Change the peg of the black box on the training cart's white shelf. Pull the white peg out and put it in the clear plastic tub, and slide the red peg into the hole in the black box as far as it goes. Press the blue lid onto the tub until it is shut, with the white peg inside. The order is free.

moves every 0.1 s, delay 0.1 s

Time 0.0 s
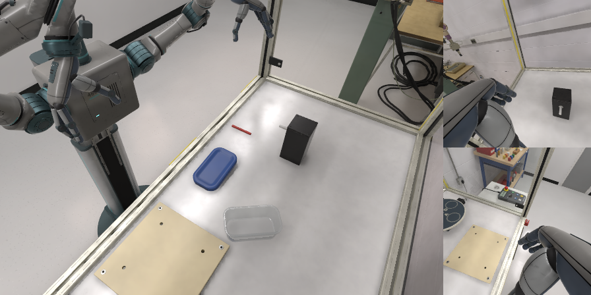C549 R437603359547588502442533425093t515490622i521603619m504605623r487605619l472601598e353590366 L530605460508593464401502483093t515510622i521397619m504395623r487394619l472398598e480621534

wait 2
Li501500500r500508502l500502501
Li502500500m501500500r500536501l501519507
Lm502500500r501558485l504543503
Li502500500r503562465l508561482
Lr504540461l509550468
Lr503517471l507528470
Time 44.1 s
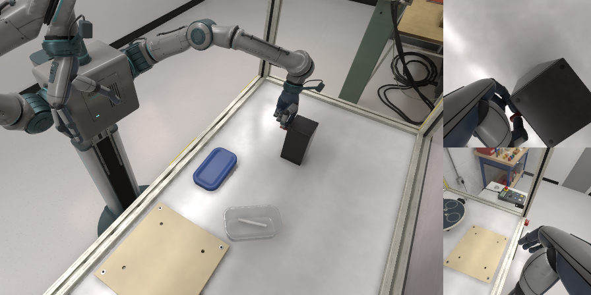C549 R437603359547588502442533425093t515490622i521603619m504605623r487605619l472601598e353590366 L558670421458557430468418453000t518466604i519440604m507467573r492471566l483469558e490614477

Lt500505501i499493501m499498510r500500506l500500508
Lt500501500r500500505l500500504
L499500501m500498506r500499503l500500505
L498499503m500499503r500499503l500500505
L497496507m500499503r500499503
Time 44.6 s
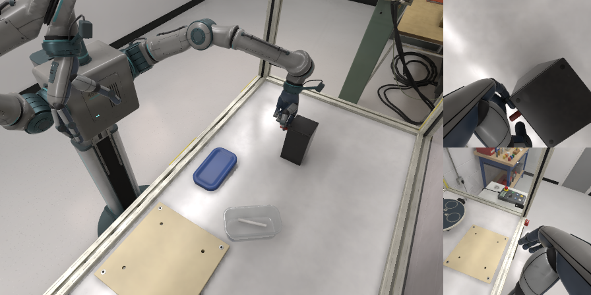C549 R437603359547588502442533425093t515490622i521603619m504605623r487605619l472601598e353590366 L558670421458557430468418453010t518473604i517431605m506465582r492471573l482469565e489613478

L495494512m500499503r500499503l500499502
L492491516i500501500m500499503l500499502
L489488520r499499502
L486485522l500499502
L485482522l500499502
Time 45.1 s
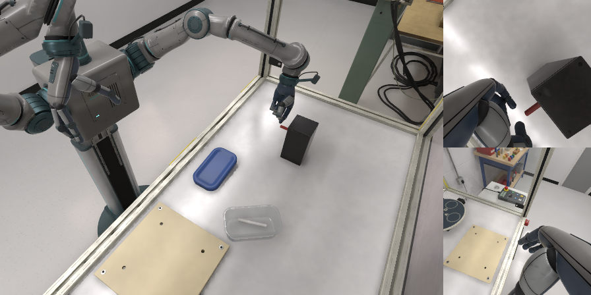C549 R437603359547588502442533425093t515490622i521603619m504605623r487605619l472601598e353590366 L554665429458557429468418453010t518473604i518432605m507464586r491469578l482469569e485603486

L487484519
L491489513
L495495506
L499499502
hold
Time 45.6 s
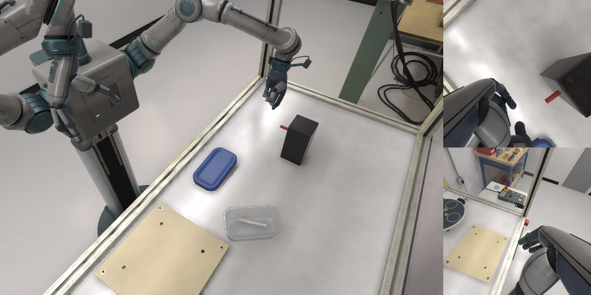C549 R437603359547588502442533425093t515490622i521603619m504605623r487605619l472601598e353590366 L549659437458557430468418453010t518473604i518432605m506464586r491469579l482468570e480598492

hold
hold
hold
Ri501500500r500493502l500499501 L500500500
Ri502500500m501500500r500469502l501484506
Rm502500500r502439484l505455503
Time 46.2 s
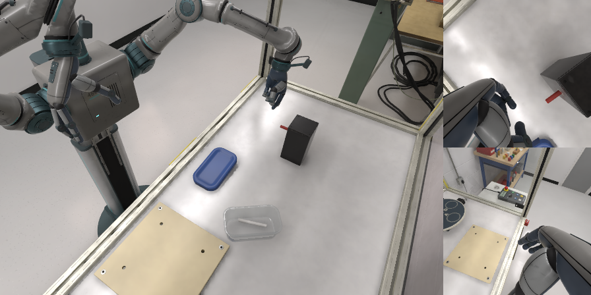C549 R437603359547588502442533425093t515490622i522603619m504605623r487596622l472598600e353590366 L549659437458557430468418453010t518473604i518432605m506464586r491469579l482468570e480598492

Ri502500500m502500500r503436461l508439485
Rr501457457l508450470
Rr501486474l505474472
Rr502497490l503491483
Rr501499497l502497492
